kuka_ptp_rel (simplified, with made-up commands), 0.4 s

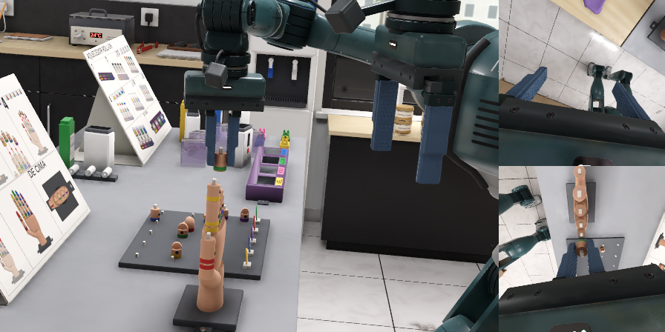R joints 102 15 -90 78 101 -96 -22, 496 -35 225, -1 -1 -100, 100 -8 -1, 17. L joints -15 124 33 105 126 -93 31, 379 340 332, 0 0 -100, 0 -100 0, 110. Torso joints 361. Base. Camera 684 1033 512, -20 -94 -27, -98 19 7

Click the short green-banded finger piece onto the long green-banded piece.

R: PTP_REL {A1 0.86, A2 -8.89, A3 0.83, A4 -11.02, A5 0.39, A6 -1.44, A7 7.52}
R: GRIP(0.0)
